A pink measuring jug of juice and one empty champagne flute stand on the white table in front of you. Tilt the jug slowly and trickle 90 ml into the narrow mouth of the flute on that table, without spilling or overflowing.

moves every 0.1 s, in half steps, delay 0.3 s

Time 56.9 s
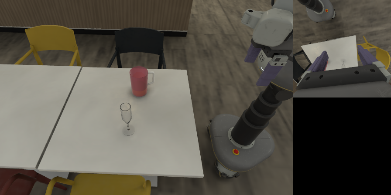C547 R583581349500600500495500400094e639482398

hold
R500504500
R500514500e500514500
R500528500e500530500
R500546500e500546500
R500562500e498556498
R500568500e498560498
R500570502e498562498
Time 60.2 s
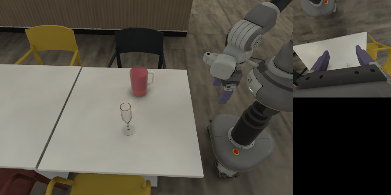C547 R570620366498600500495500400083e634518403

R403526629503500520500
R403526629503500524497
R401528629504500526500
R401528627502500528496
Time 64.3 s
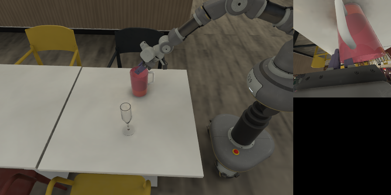C547 R490662448435576503495500400016e595565442

hold
hold
hold
hold
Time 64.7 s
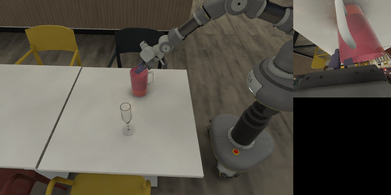C547 R490662448435576503494499400016e595565442

hold
hold
hold
hold
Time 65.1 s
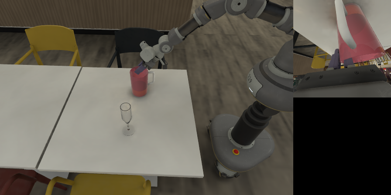C547 R490662448435576503494499400016e595565443

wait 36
R500494502
R500486502
R500472502
R498460502
R498454500
R499452496
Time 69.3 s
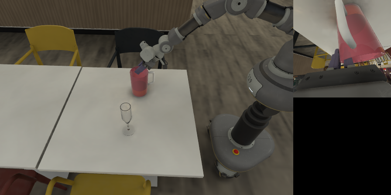C547 R490662448436576503495499400015e595565443

R502460500
hold
hold
hold
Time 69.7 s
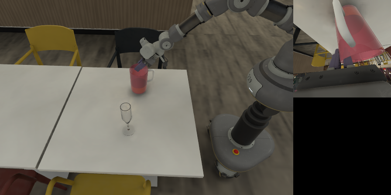C547 R490656448435576504495501400014e596561441

hold
hold
hold
hold
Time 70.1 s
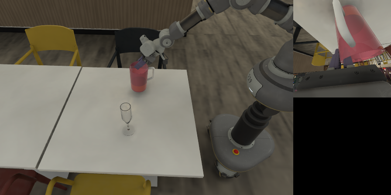C547 R490654448435576504495500400014e597559442

hold
R502496500
hold
hold
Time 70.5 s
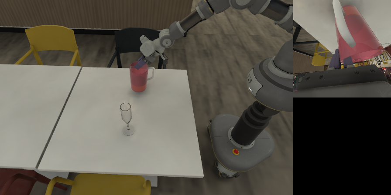C547 R490654448435576504495500400014e597559442

R495482495502498502500
R490470487508494501500
R481458480514490500500
R476456475518488499500
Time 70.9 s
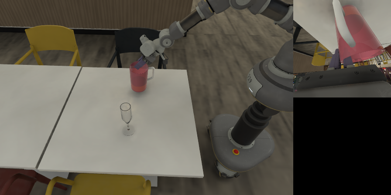C547 R490654448435576504495500400014e597559442

R469454470522484499500
R467454464524482501500
R461450455528480500500
R459450451533480501500
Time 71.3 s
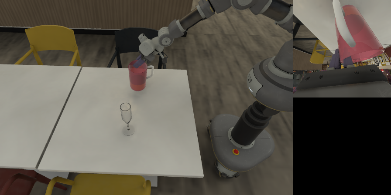C547 R488649446435576506498506400014e597558438

R456448444535478503500
R453448438537476505500
R452448432539474506500
R453448426539474506500
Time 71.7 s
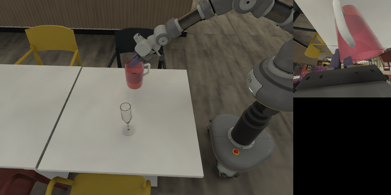C547 R483643441434575510508520402014e596559431

R454450422540474508500
R458452417538474509500
R460454415538474511500
R463456410538474513500
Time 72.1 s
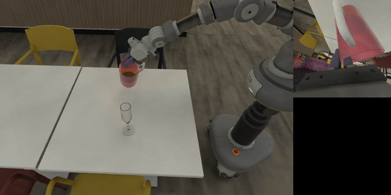C547 R476636431431570516519540410014e595562421

R466458406538474515500
R470462403538474515500
R476464402536476515500
R480470404535478515500
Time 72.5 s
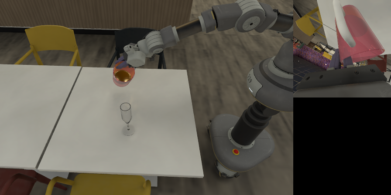C547 R469629419425563520528557423014e594567411

R486474405531478516500
R493480408526480514500
R500484413522482513500
R507490420520486511500
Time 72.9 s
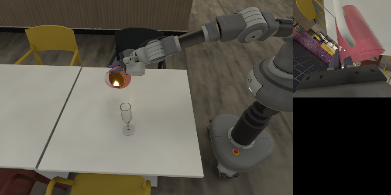C547 R465624405418553521531573439014e595573402

R510494430516490510500
R516500439513492508500
R516504453
R517504463
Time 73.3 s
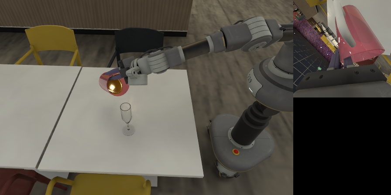C547 R464622392413545519531582452014e597576394

R513502476505498503500
hold
hold
hold
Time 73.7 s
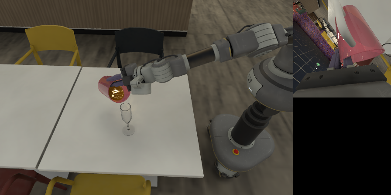C547 R466623384411541518530585458014e600578387

hold
hold
hold
hold
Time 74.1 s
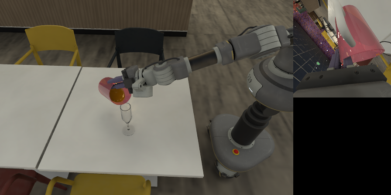C547 R467623382410540518530586458014e601578385

hold
hold
hold
hold
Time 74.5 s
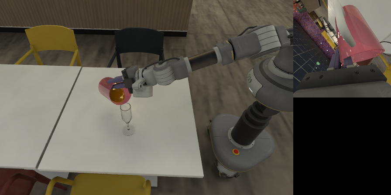C547 R467623382410540518530586458014e601578385

hold
hold
hold
hold
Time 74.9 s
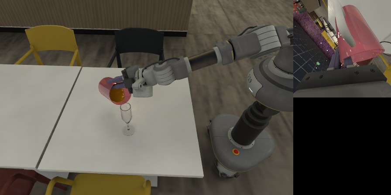C547 R467623382410540518530586458014e601578385

R502496500504500501500
R502496500507500503500
R504498497509500507500
R506500497511500508500
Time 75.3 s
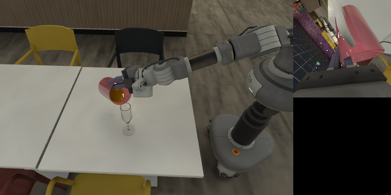C547 R467623382410540518530586458014e601578385

R505502495511502508500
R507500495513502508500
R505496495511502508500
R507496495511500508500
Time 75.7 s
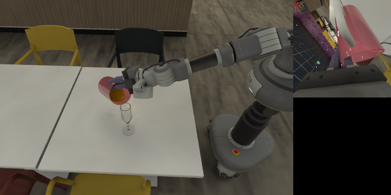C547 R467623382409537519528588461014e602579383

R505494495511500506500
R505494495509500507500
R503494495509500505500
R504494497507500505500
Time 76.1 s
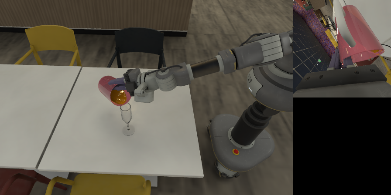C547 R468624381408533522524591466014e603583379

hold
hold
hold
R502498500502500502500
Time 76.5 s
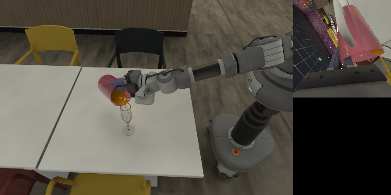C547 R469624380407529523522593470014e604585377

hold
hold
R502496500502500502500
hold
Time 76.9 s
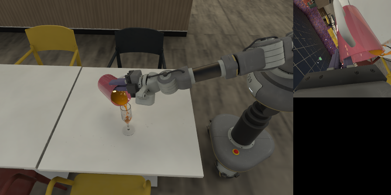C547 R469623380407528524521593471014e605585377

R502496500505500503500
R502496500
hold
hold
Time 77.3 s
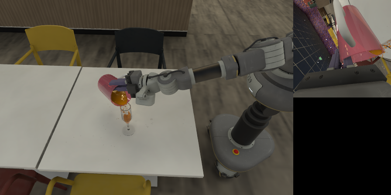C547 R469623380407528524521593471014e605585376

R502496500502500502500
R502496498
hold
R502496498502500502500
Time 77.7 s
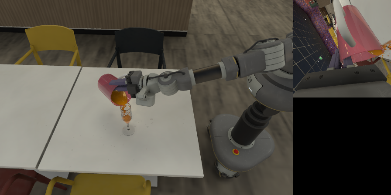C547 R469623380407527524520594472014e605586376

R504494497
R504494497
R505494495505500503500
R505494495
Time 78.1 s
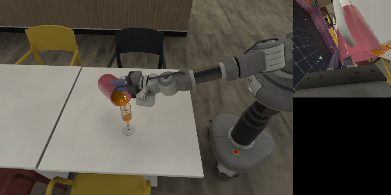C547 R469623380407526524520594473014e605586375

hold
hold
hold
hold
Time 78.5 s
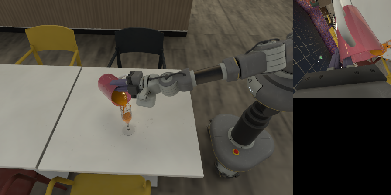C547 R470623379406525524519595474014e606587374

hold
hold
hold
hold
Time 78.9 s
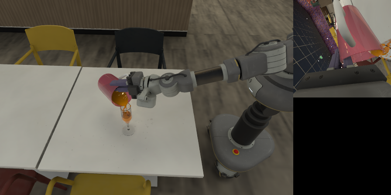C547 R470623379406525524518595474014e606587374

hold
R502496500502500502500
hold
hold
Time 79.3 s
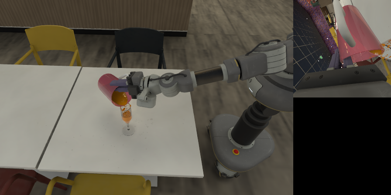C547 R470623379406525525518595474014e606587374

R500496500504500501500
hold
hold
R500498500503500504500
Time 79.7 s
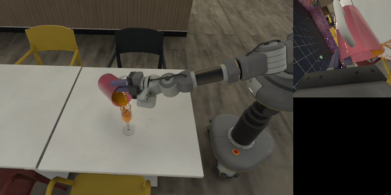C547 R470623379406524525518595475014e607587374

hold
R502498500
R502498500502500502500
hold
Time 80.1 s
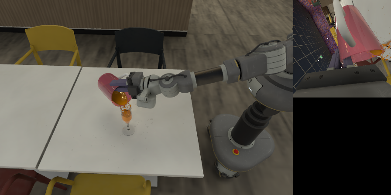C547 R470623379406524525518595476014e606588374

R502496500
R502496500500500498500
R502494500495500497500
R500496502489500492500
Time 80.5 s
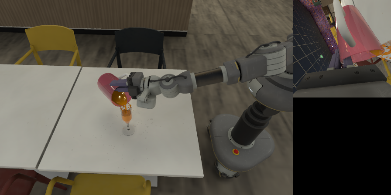C547 R470623379406523525517596476013e607588373

R499498506482500488500
R495498509480500487500
R494498511480500487500
R495498507484500490500
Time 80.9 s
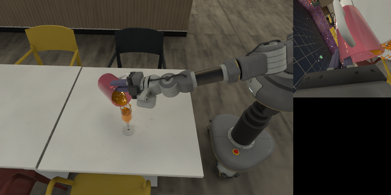C547 R470623379406525525519595474013e606587374

R497496505
hold
hold
hold
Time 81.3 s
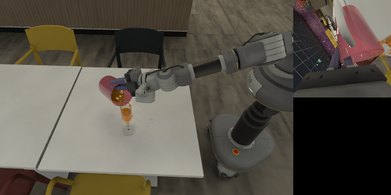C547 R469623380409534522525590465013e604581379

hold
hold
hold
hold
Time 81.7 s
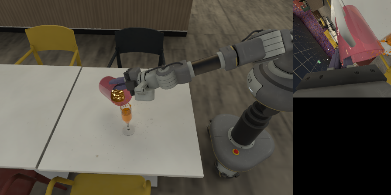C547 R469623380409536521526589463013e603579380

hold
hold
hold
R500492516498500498500
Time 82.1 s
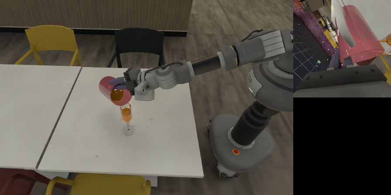C547 R469623380409536521526589463013e603579380

R501490532493502495500
R504490554489506492500
R508498568484508488500
R513504575480510487500
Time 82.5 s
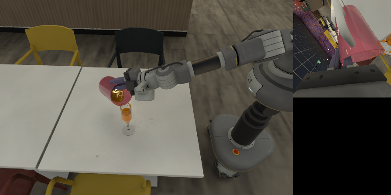C547 R469623380409536521527589462013e603579381

R516512583475512483500
R519520590471514482500
R524524594467516481500
R526532597465518481500
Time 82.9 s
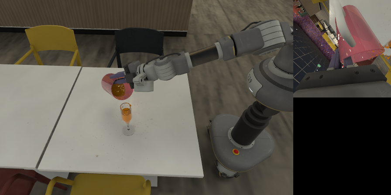C547 R469622389412542521530584455013e602573385

R530536599461518481500
R532540598461520481500
R532542596459520482500
R533544592457520482500
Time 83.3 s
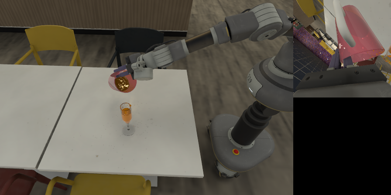C547 R472626403418554520534572440013e599565396

R535546586457520482500
R534546582455520484500
R533548578458520486500
R533550574456522488500
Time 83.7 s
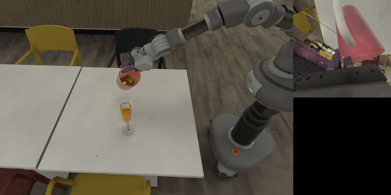C547 R476633417426566515533555423013e597559411

R534552570456522488500
R534552566458524490500
R533552560458524492500
R530548552463524493500
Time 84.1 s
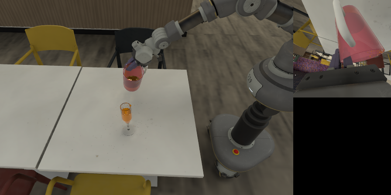C547 R481640429433574506528533410013e596558427

R527546547465522495500
R524542541469522496500
R522540537475522497500
R519538534482522499500
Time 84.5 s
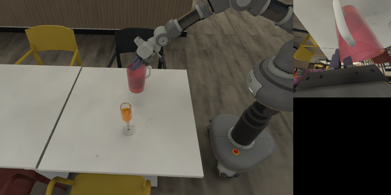C547 R486649438437578498517511402013e596561441

R516536530488522500500
R511536523492520499500
R508534517496518499500
R503528510498514498500
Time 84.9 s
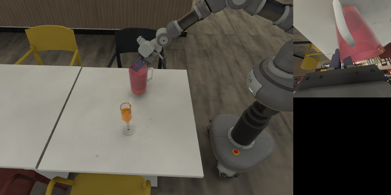C547 R489655444438578494506497400013e597564449

R503524506
hold
hold
hold
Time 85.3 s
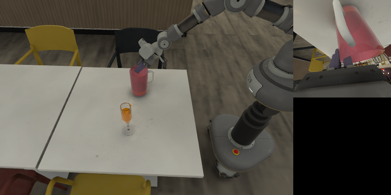C547 R490661447438578497496494400013e596566447

R500504498500500502529
hold
hold
R500504500
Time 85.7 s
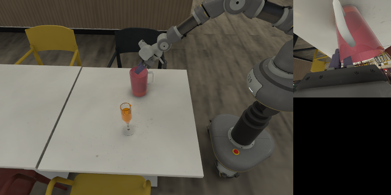C547 R490662448438579499494494400013e595567446

hold
hold
R502496500
R508482501500500498500
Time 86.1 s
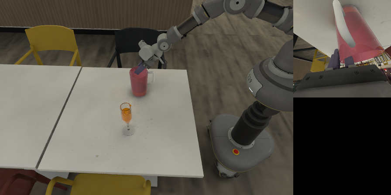C547 R490662448438579499494494400019e595567446

R516466500
R528444500501498496500
R540430500503496493500
R553418501505494493500
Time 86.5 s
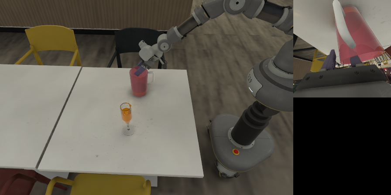C547 R490663448438578499494494400042e595567446

R563412501505494491524
R569416500505494491500
R569424500503494492540
R563438501503494492540
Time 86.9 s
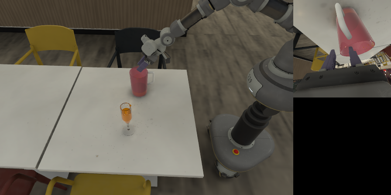C547 R495654448440580499496495400042e599557447

R553452501503496493540
R536468501501496496533
hold
hold
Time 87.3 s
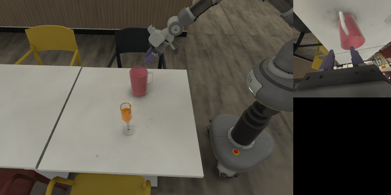C547 R505642448443582499499497400061e606543447

hold
hold
hold
hold
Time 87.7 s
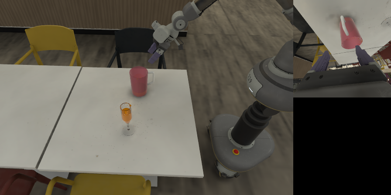C547 R509638448444583498500498400088e610539448

hold
hold
hold
hold
